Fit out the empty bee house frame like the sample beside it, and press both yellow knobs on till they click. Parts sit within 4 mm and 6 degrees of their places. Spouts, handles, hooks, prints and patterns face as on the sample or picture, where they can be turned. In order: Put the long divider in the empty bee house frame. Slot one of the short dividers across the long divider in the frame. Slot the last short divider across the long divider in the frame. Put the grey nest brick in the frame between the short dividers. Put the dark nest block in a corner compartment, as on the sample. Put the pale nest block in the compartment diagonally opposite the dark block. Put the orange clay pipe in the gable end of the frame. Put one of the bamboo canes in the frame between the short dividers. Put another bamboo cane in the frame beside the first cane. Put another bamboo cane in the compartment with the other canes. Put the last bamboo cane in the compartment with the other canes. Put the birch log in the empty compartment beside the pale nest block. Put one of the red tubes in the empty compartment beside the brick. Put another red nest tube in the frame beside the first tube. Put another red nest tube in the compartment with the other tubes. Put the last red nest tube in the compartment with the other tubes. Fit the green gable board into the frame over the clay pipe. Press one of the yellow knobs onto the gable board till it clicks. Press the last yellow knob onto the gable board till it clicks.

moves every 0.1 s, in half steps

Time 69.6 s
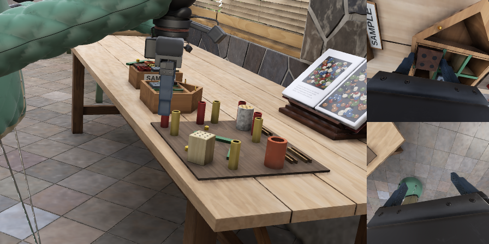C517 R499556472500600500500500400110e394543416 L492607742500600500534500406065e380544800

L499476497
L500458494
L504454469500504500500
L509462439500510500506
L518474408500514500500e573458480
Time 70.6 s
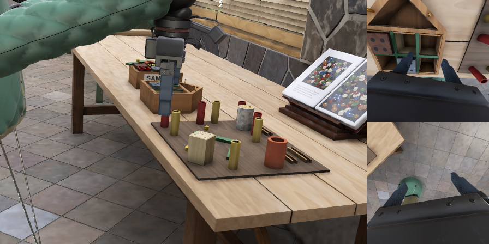C517 R499556472500600500500500400110e395543416 L499598707500600501516501401071e406530791

L520496385498518499500e602466444
L521496383500518500500e605466439
L521498383500518500500e602468435
L520498387498518499500e598472429
L519498383498518499500e597474425
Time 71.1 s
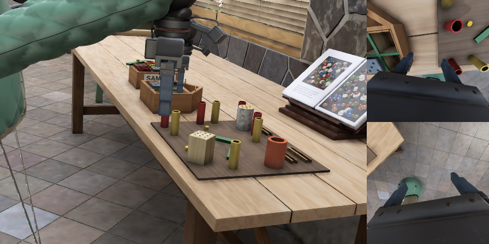C517 R499556472500600500500500400110e394543416 L505598677500600501500501400071e430521776

L520496385498518499500e595478420
L520498385498518499500e593480415
L520498385498518499500
L520496385498518499500
L520496385498518499500e582490404
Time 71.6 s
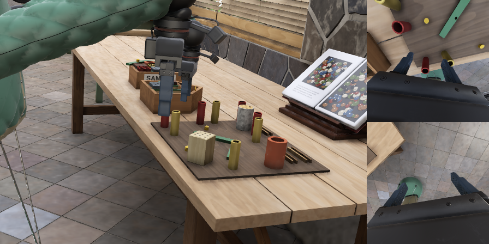C517 R499556472500600500500500400110e394543416 L511597646500600500484500401071e452516755

L520498387500518500500
L521496383501518498500
L520498387498516499500e569504398
L520498387498518499500e564504394
L522496388498518499500e561506391
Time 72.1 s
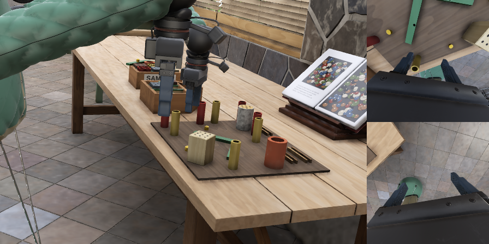C517 R499556472500600500500500400110e394543416 L517597616499600500469500405071e469513730

L520498385499518497500e558512388
L520498387499516497500e552514387
L519498389498516499500e547518389
L519496400498516499500e539516397
L515498415500514500500e533518408
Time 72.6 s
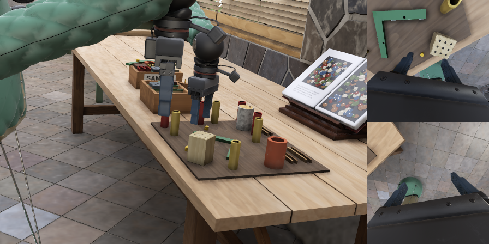C517 R499556472500600500500500400110e394543416 L522598587500600500455500411071e481514704

L510502444500510500500e522518434
L506502464498506499500
L502500486
hold
hold
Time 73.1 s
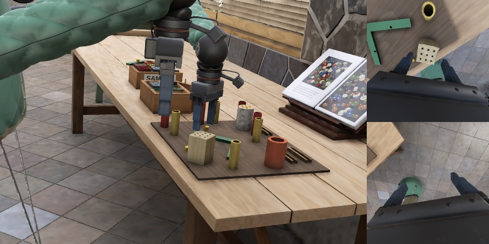C517 R499556472500600500501500400110e395543416 L524598578500600500450500413071e483516695

hold
L499498502
hold
hold
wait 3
L498496506
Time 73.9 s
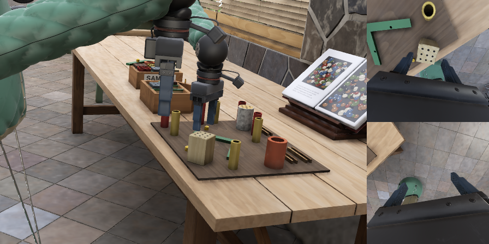C517 R499556472500600500500500400110e394543416 L524599578500600500450500413071e483516695

hold
hold
hold
L497510501
L497524501501500498500
L497534503
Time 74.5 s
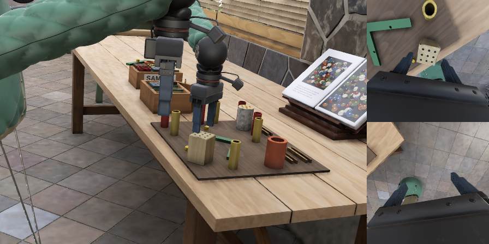C517 R499556472500600500500500400110e394543416 L524601578500600500450500413071e484517696

L497530501
L499522502
L499512502
L497504503
hold
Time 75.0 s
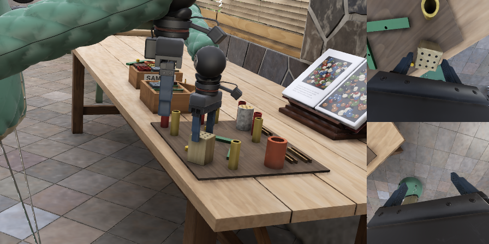C517 R499556472500600500500500400110e394543416 L524607578501600500450500413071e485520695

hold
L499498502500500500460
L499498502500500500460
L497498501500500500460
L497496501500500500460
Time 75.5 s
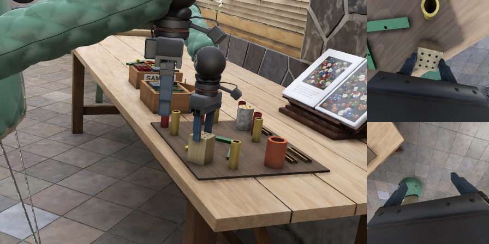C517 R499556472500600500500500400110e394543416 L524607578501600500450500413055e485521695

L497496501500500500490
L497496501500500500490
L497496501500500500490
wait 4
L499474504e499492493
L496448509e494480498
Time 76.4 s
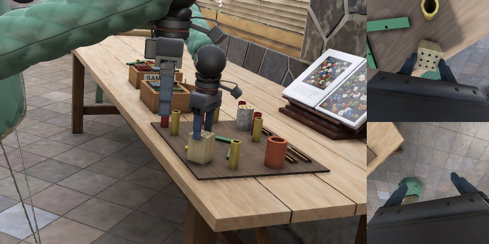C517 R499556472500600500500500400110e394543416 L524604579500600500450500413055e484520695

L493418523498504499500e487468516
L486404540500506500500e482466534
L479408567500510500500e475468557
L473430588500514500500e470478574
L471454605500516500500e466492590
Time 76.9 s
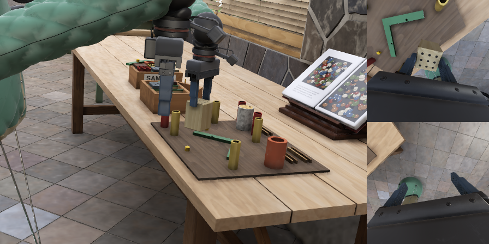C517 R499556472500600500501500400110e395543416 L519585594501600500443500418055e477509709

L468474612500518500500e464506593
L467488614500518500500e459510596
L465494618501518503500e455512596
L467496614501518503500e454518592
L466498616500518500500e449524594
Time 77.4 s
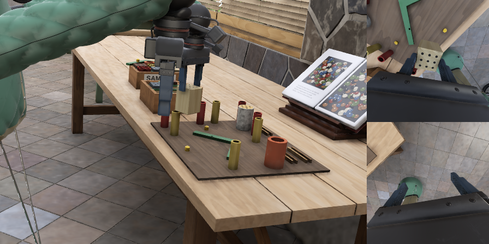C517 R499556472500600500500500400110e394543416 L511582623500600500431500428055e464510736

L466498616500518500500e444524592
L466498616500518500500e439522587
L467496614500518500500e436524584
L465496613502518501500e433526581
L465498613502518501500e429532579
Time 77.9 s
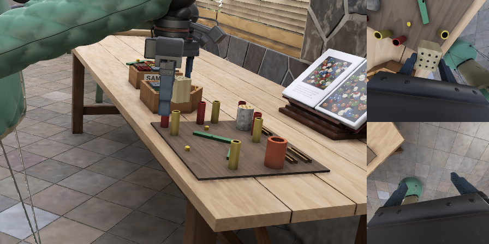C517 R499556472500600500500500400110e394543416 L503583652500600500420500440055e446516762

L467498614500518500500e424532575
L467498614500518500500e418532575
L466496616500518500500e417534568
L466496616502518501500e413536566
L467496614500518500500e411536559
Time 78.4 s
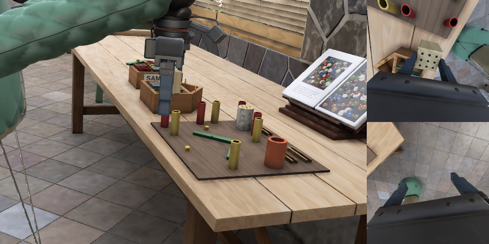C517 R499556472500600500500500400110e394543416 L495583681500600500411500454055e422524782

L468498610500516500500e414536552
L470496606500516500500e417538546
L476498587502514501500e437532533
L481500563502510501500e454520523
L487500542500506500500
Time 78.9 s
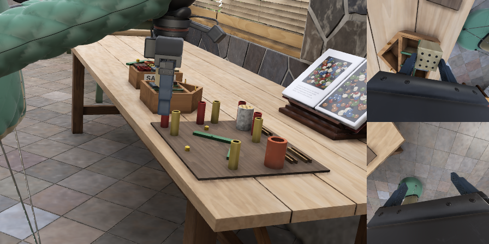C517 R499556472500600500500500400110e394543416 L489583703500600500406500465055e401533793

L491500527500504500500
L495502513
hold
hold
L497496501
L497496501
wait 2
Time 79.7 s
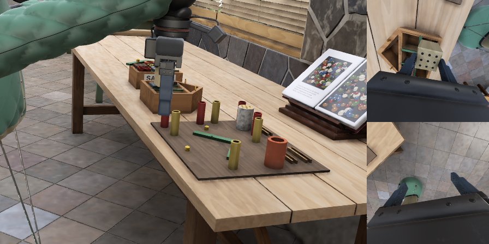C517 R499556472500600500500500400110e394543416 L488584706500600500406500466055e398534795

hold
hold
L498498499
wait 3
L498502499
L497508501502500501500
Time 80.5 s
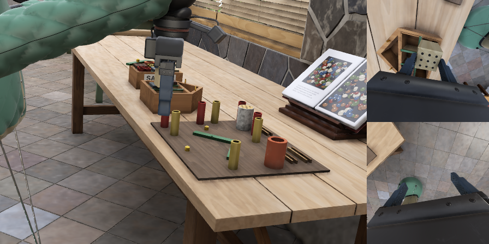C517 R499556472500600500500500400110e394543416 L488585705500600500406500466055e398534795

L497518501
L497524501
L497524501
L497526501
L497538501
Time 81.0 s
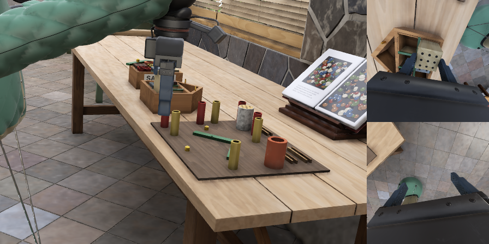C517 R499556472500600500500500400110e394543416 L488592705500600501406500466055e399536795

L497552501
L497560501
L499558502e512506496
L500544500e515504495
L500524500e512502496
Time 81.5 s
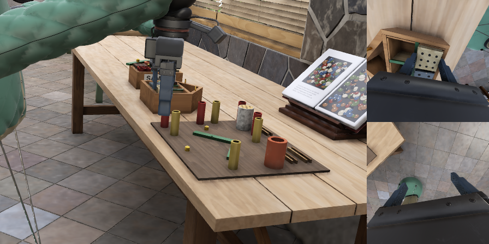C517 R499556472500600500500500400110e395544416 L488606706499600501406500466055e400539795

L497510501
L497502501
hold
hold
L498500499500500500510
hold
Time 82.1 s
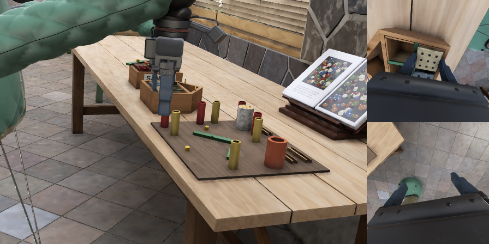C517 R499556472500600500500500400110e395544416 L488607706500600501406500466061e399540795

hold
hold
L499494502
L499478502
L501460496
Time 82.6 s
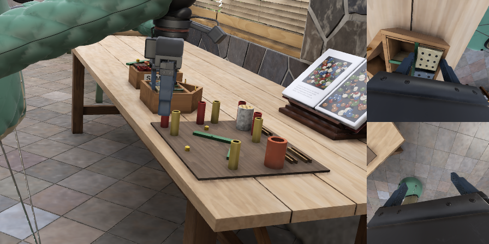C517 R499556472500600500500500400110e395544416 L488604705500600501406500466065e399540795

L516454476500496500500
L533462451500490500507
L551474426500484500500
L561486412500482500500e612460442
L569494405500480500500e618460433
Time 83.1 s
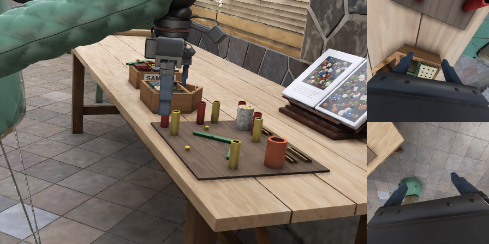C517 R499556472500600500500500400110e395543416 L500598689499600501411500455072e416533787

L568496407501480498500e613468429
L566498406499482497500e608478425
L565496408498482499500e603480421
L565498408498480499500e601486416
L568498407498480499500e595486413
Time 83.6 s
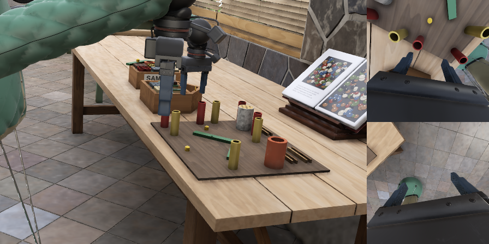C517 R499556472500600500500500400110e394543416 L518598665499600501420500440072e442525768

L567498408499482497500
L567496408501482498500
L565496408501480498500
L565498410498480499500e576498401
L567498408498480499500e571496399
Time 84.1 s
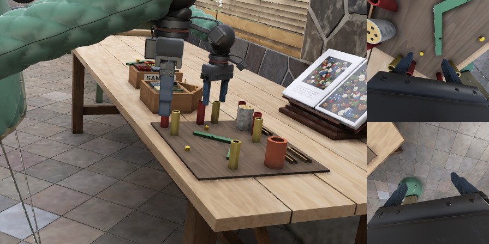C517 R499556472500600500500500400110e394543416 L536598640499600501431500427072e462523745

L567496408499482497500e569500394
L568496407499480497500e566506391
L567498408499480497500
L568498407500480500500
L567496408500482500500e552516381
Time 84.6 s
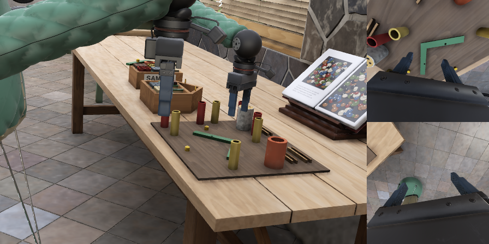C517 R499556472500600500500500400110e394543416 L554598616499600501445500416072e477523719

L568496407499482497500e548514375
L566498410499482497500
L565498408499480497500
L566496412499480497500
L558498420501482498500e528530367
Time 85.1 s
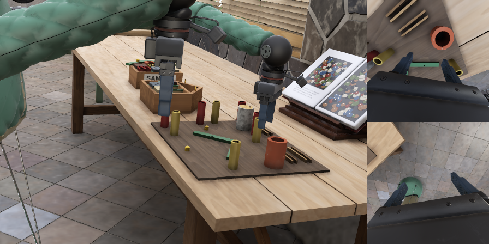C517 R499556472500600500500500400110e394543416 L572598591500600500460500408072e487527689

L548498435501486498500e519528383
L534498453499490497500e513526410
L521502474e508524437
L508502490
hold
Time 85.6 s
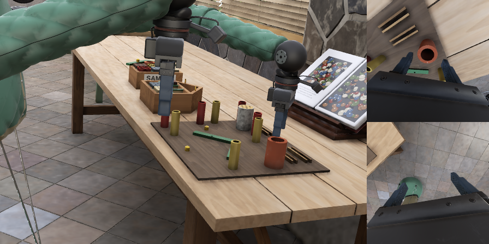C517 R499556472500600500501500400110e394543416 L578599582500600500466500406072e489529673

L499498504500498500500
hold
hold
hold
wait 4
L497494503
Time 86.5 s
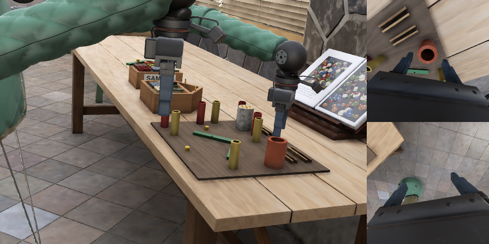C517 R499556472500600500500500400110e394543416 L578599582500600500467500406072e489529673

hold
hold
L499498504
hold
L497504503
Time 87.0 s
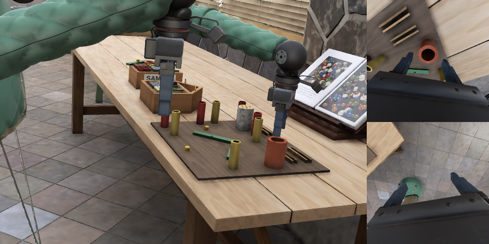C517 R499556472500600500500500400110e394543416 L579599583500600500467500406072e489529673

L497516503
L497528501
L499532502
L497526501
L497518503
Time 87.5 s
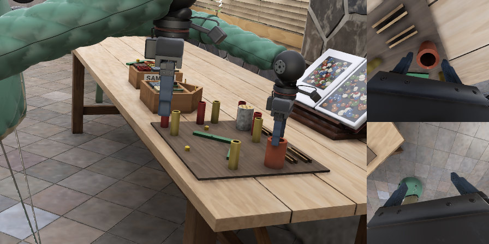C517 R499556472500600500500500400110e394543416 L578606582500600500467500406072e490533673

L497508503
hold
hold
L497496501501500498460
L497496501501500498460
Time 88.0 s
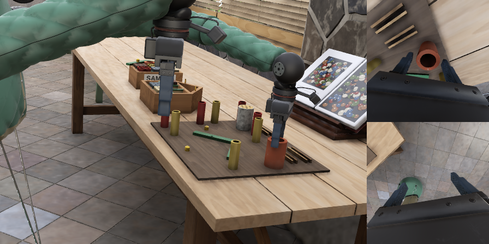C517 R499556472500600500500500400110e394543416 L578607583501600501467501406064e490534674

L497496501500500500460
L499498504498500499460
L499498504498500499490
L499498504500500500490
L497498501500500500490
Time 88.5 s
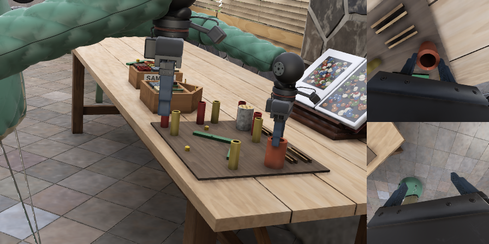C517 R499556472500600500500500400110e394543416 L579607583500600500467500406052e490534674

hold
hold
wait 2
L497474503e500496478
L495448507
L492416520
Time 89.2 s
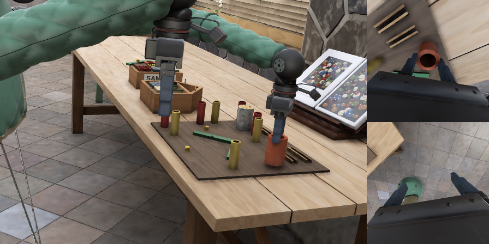C517 R499556472499600500500500400110e394543416 L578603583501600500467500406052e490531674

L484400534
L474400559e490460541
L465420576e484460560
L458446598e479468584
L455468605e479484591
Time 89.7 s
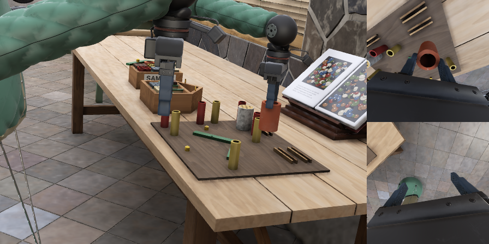C517 R499556472500600500501500400110e394543416 L572582598501600500467500406052e485518692

L453484611e474492597
L454492609e473502593
L453496611e469506593
L453496612e466506590
L450498614e461506590
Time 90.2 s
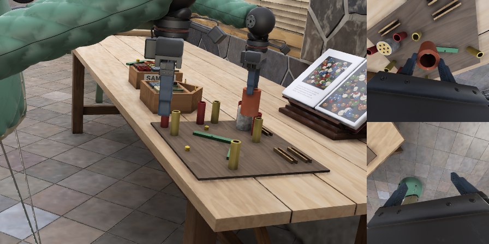C517 R499556472500600500500500400110e394543416 L560581626501600500467500406052e475516721

L450496613499502502500e459506587
L451496610e456508582
L453498612e452512582
L452498612e451514579
L453498611e448514576
